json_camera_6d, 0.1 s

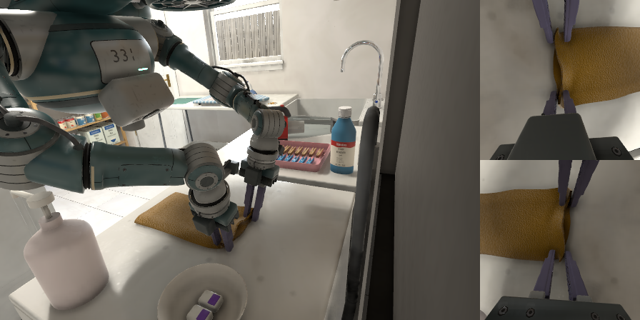R -36 175 551, 9 72 69, 86 29 -42, 19. L 28 132 635, -14 91 38, -86 -30 41, 12. Camera 1238, -10 -92 -39
{"right": {"position": [-0.036, 0.175, 0.551], "rotation": [0.505, -0.631, 0.589, 0.858, 0.292, -0.422], "gripper": 0.019}, "left": {"position": [0.028, 0.132, 0.635], "rotation": [-0.493, 0.273, -0.826, -0.860, -0.300, 0.414], "gripper": 0.012}}

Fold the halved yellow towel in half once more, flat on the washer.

{"right": {"position": [-0.046, 0.176, 0.558], "rotation": [0.515, -0.625, 0.587, 0.855, 0.323, -0.406], "gripper": 0.009}, "left": {"position": [0.020, 0.134, 0.641], "rotation": [-0.490, 0.271, -0.829, -0.857, -0.323, 0.401], "gripper": 0.006}}
